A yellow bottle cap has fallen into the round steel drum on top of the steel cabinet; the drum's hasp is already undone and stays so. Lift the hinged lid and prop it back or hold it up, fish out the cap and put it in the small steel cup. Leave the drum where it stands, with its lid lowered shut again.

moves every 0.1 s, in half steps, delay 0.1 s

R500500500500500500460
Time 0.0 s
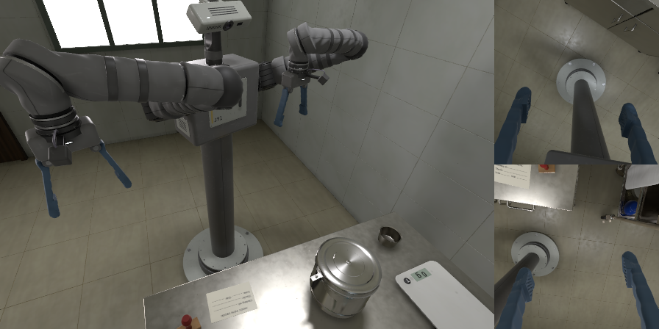C537 R417597348500600500422500437124e483553394 L538605458500600500426500433124e600553512

R498496510503500500460
R494492528507500502460
R489482555515498505500
R482474580524498508460
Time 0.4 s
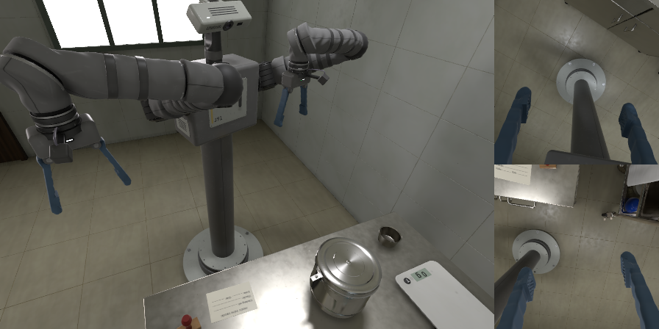C537 R416596353499600504422502437098e483551396 L538605458500600500426500433124e600553512

R473464600529498511460
R466458612535498514461
R461450619539498515500
R460446621541500517500
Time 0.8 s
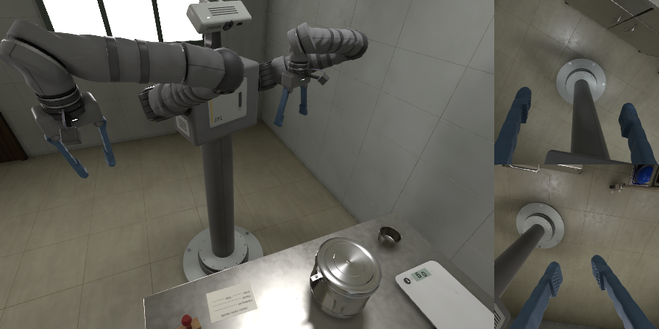C537 R411590370493598521423508437042e484545400 L538605458500600500426500433124e600553512

R461440619542502518500e498464532
R467434616543504517500
R477428613545504515500
R490426609545508513500
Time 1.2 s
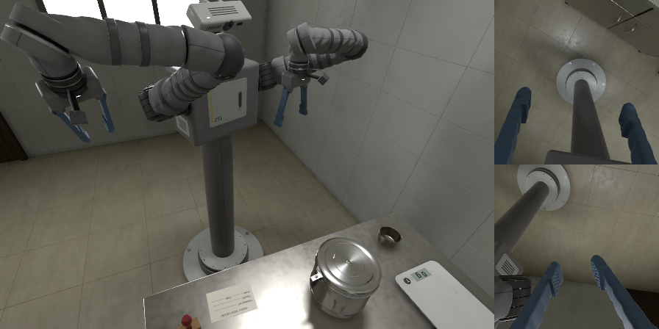C537 R405577394483586548421517441042e484537408 L538605458500600500426500433124e600553512

R506424602545510510500
R521422595545514507500
R540424589544518503500e506488524
R559430579542522498500e514512506
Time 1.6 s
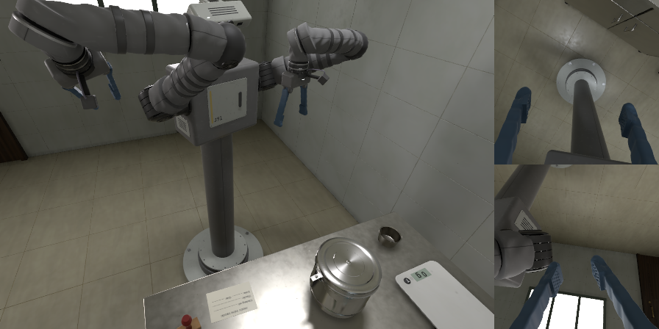C537 R408563412484570570416528454042e485534414 L538605458500600500426500433124e600553512

R561446558533522497500e517526492
R549466534521518496500e515528483
R529484516514514495500e513564444
R524490511510512493500e510630391
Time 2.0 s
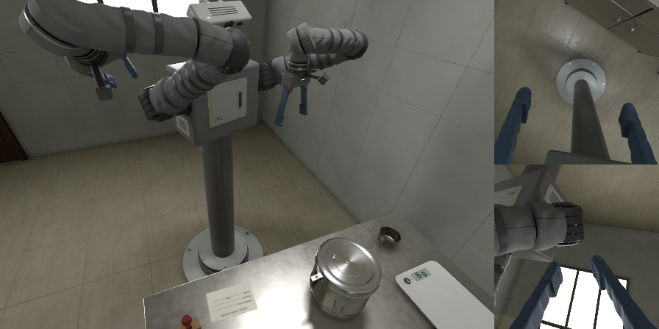C537 R417555420495558581412536468042e488540411 L538605458500600500426500433124e600553512

R525492509509510495500e490680355
R529490508509508497500e462694355
R531490509507506499500e443664381
R532490508509508497500e436626412
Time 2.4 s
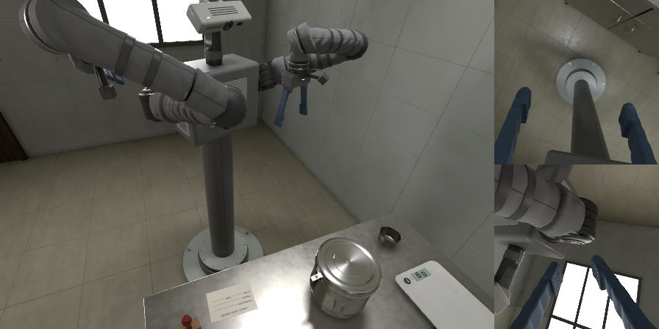C537 R422554421501555583411539475042e483571386 L538605458500600499426500433124e600553512

R544492508509512495500e405626411
R561494506509518492500e374630410
R574498499509522489500e369618426
R589504493509526486500e363600442
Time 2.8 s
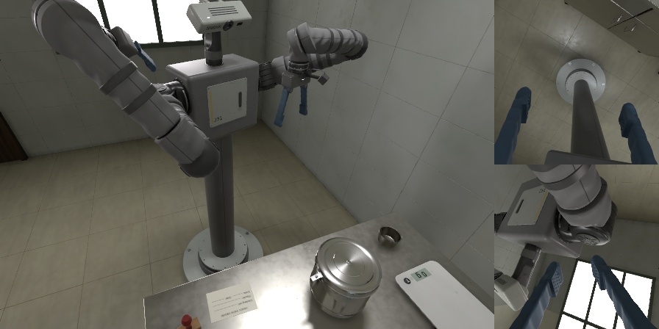C537 R432553422510551585411543485042e463593371 L538605457500600499426500433124e600553512

R605514483503532483500e346592453
R614530466499536482500e326582464
R615544452492536480500e320566478
R611556442488534481500e326548494
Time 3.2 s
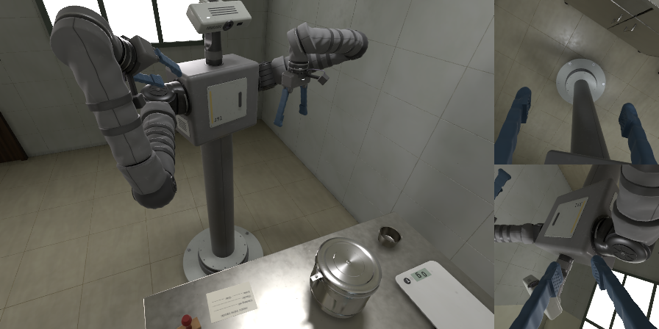C537 R452557417531549581414552502042e434609365 L538605458500600499426500433124e600553512

R601564435484532483500e339530504
R591570428481530482500e367520513
R586574425478526482500
R580578422474524484500
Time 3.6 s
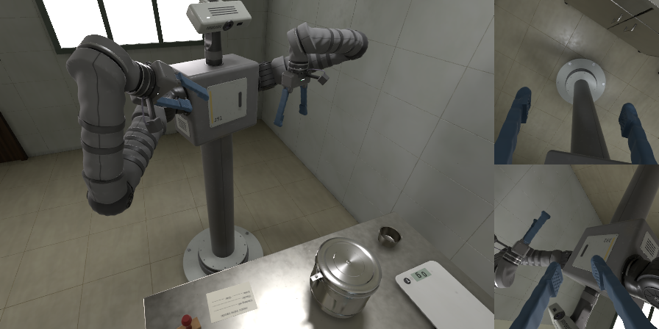C537 R469570405549553569421560510042e409614367 L538605458500600499426500433124e600553512

R576580420474522484500
R572580419472522485500e467530517
R572580419472520485500e478536518
R572580419472520485500e485538517
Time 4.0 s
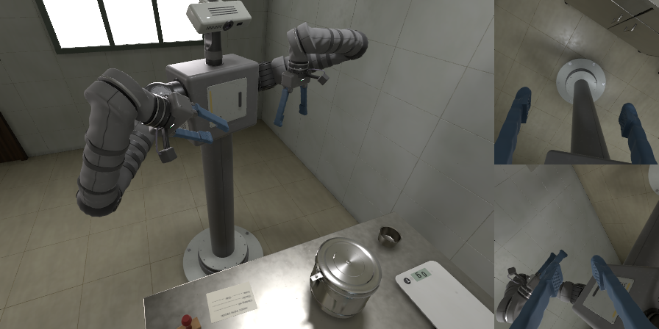C537 R483586390562559553427568509042e402619370 L538605458500600500426500433124e600553512

R572578419471520484500e490540518
R572576416472520482500e497544520
R575574416471518481500e504548521
R576572414472518479500e511554523
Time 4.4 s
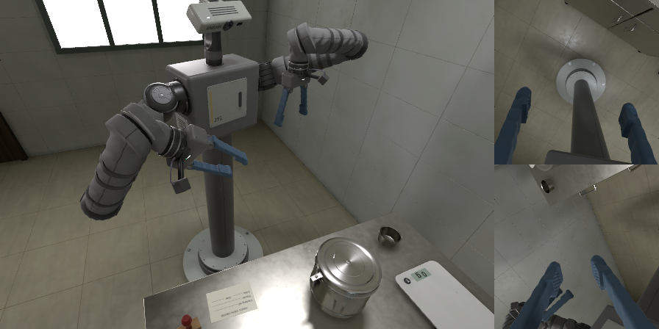C537 R495601375572560535435576504042e401627374 L538605458500600500426500433124e600553512

R576570414472520479500e516558526
R577568413472522479500e522560529
R576568412472522479500e527562532
R576566412472522479500e533564535
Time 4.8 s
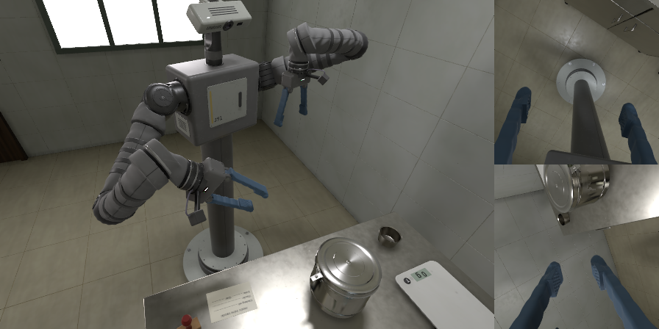C537 R509615359581556517444583497042e405638379 L538605458500600500426500433124e600553512

R576566412472524479500e537566539
R575564416474524481500e541564541
R570562420475522482500e544560541
R563558430476520484500
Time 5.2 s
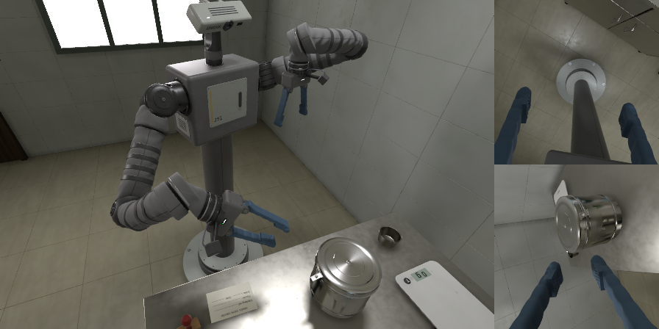C537 R522628344588548498452587489042e412649385 L538605458500600500426500433124e600553512

R555552439479520487500
R545540452483516491500e519524520
R535528464486512494500e508510509
R521514475
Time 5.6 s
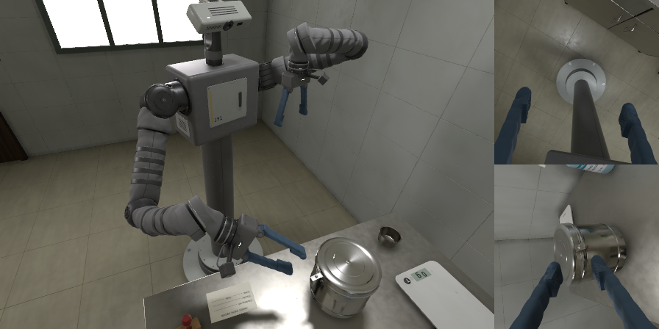C537 R530638335589542485456588483042e416654389 L538605458500600500426500433124e600553512

hold
R504498496499502499500
hold
hold
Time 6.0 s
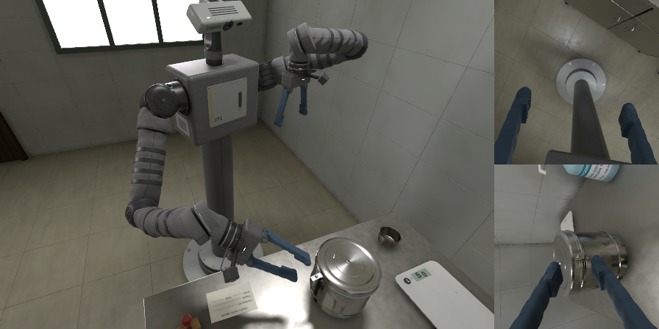C537 R531638333590541482456588482042e417654389 L538605458500600500426500433124e600553512

hold
R507502496
R516506493
R529514489
R539516488
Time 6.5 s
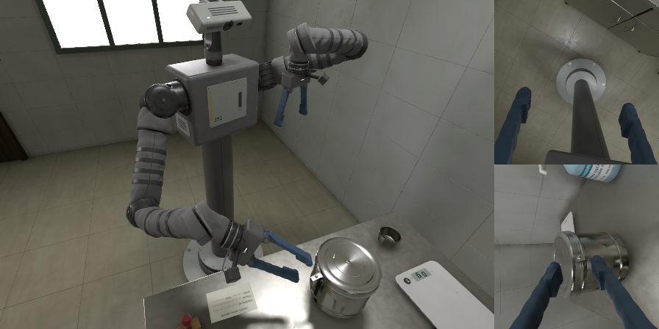C537 R533639332590541482456588482042e419654389 L538605458500600500426500433124e600553512

R543516487e530492491
R543506487499500501500e522482482
R534490492497502506500e518474475
R527470497494502508500
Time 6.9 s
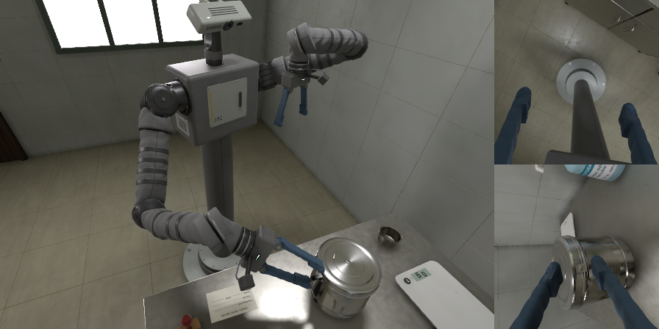C537 R540641330589541483456588482042e423652387 L538605458500600500426500433124e600553512

R524446502491502514500
R525424506490504518500
R532406514487504524500e533400433
R543398520484504529500e540372426
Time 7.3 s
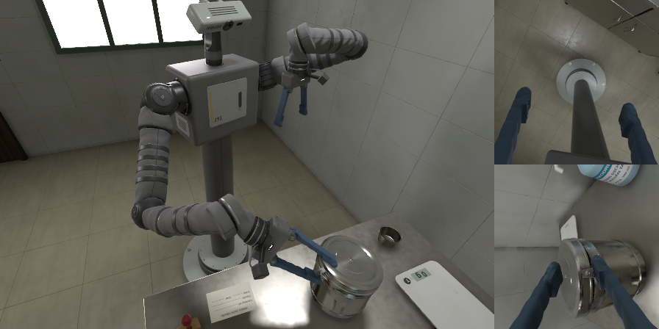C537 R546631330585548478447582478042e428640377 L538605458500600500426500433124e600553512

R554398526484504532500e552346429
R566402529482506533474e567330442
R577412535479506533500e582324461
R587424536479504533500e597322486
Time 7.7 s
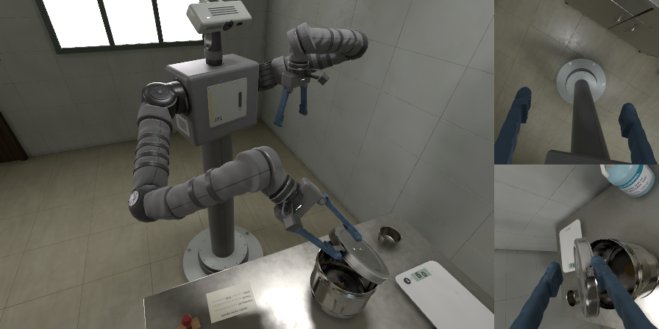C537 R555615334575560471433570473042e436618368 L538605458500600500426500433124e600553512

R596440541478504535500e610328512
R601454542478504535500e622338536
R599470544479504533500e624360559
R596484541479502531500e625396574
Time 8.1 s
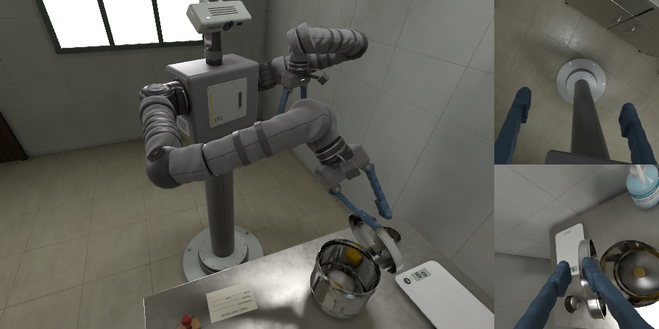C537 R574602342557571459418546467016e461580371 L538605458500600500426500433124e600553512

R587498536481502526500e617430580
R577508535485502522500e605450582
R564514530487500518500
R554516526490500515500
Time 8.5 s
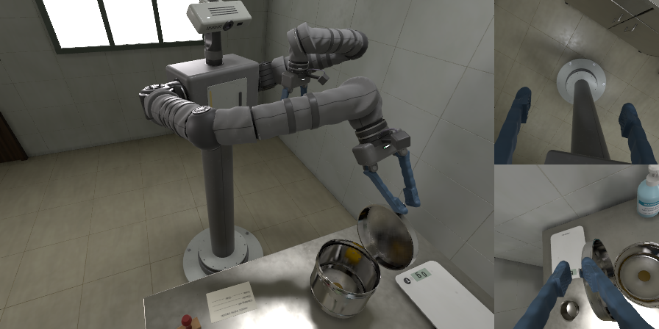C537 R588602348545575451411530465016e477571382 L539605458500600500426500433124e600553512

R543516520491500511500
R535514517493500510500
R525510512
R518508508496500504500
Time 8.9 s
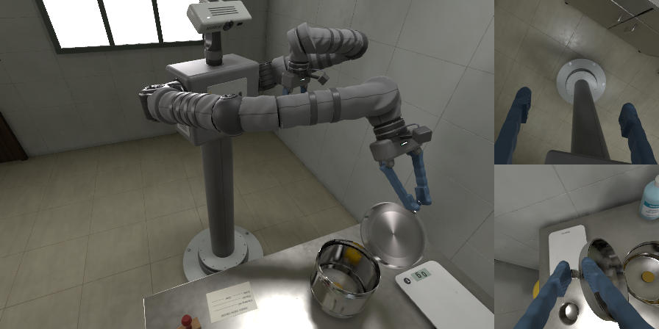C537 R597604352538576446409519463016e492569396 L538605458500600500426500433124e600553512

hold
hold
R500500500500500500500
hold
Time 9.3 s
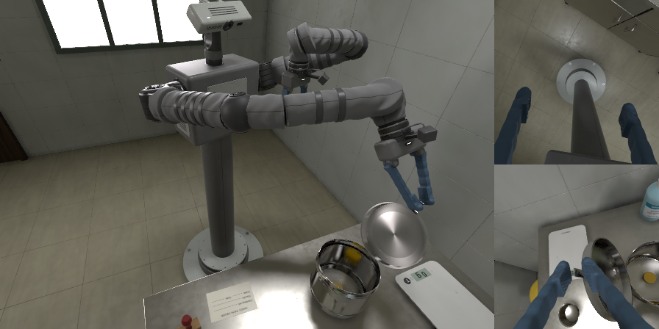C537 R599605352537575445409517463016e493570397 L538605458500600500426500433124e600553512

hold
R497492506
R488482511
R476470515501502501500
R460466513504502504500
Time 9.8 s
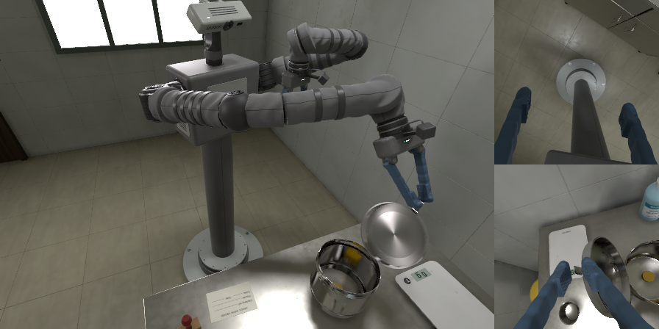C537 R597602354536575445409517463016e491568396 L538605458500600500426500433124e600553512

R445472503510500507500
R430486490512500510540
R421510475518500513500
R419536467522498518500
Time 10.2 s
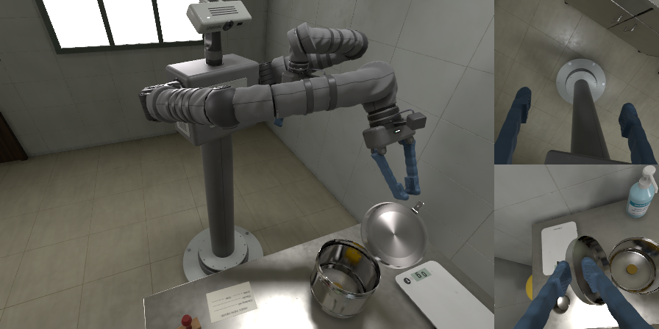C537 R586599353532581451408515465016e483563389 L538605458500600500426500433124e600553512

R426562460525498521500
R433582458525498521500
R442592459526498522500
R445594459526496522500
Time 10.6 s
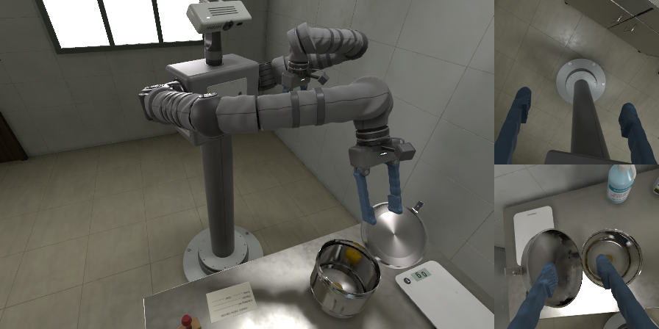C537 R573613346522591465407509465056e477567383 L538605458500600500426500433124e600553512

R450596462525496521500
R454596466521498519500
R463598475518498516500
R474596484515498513500
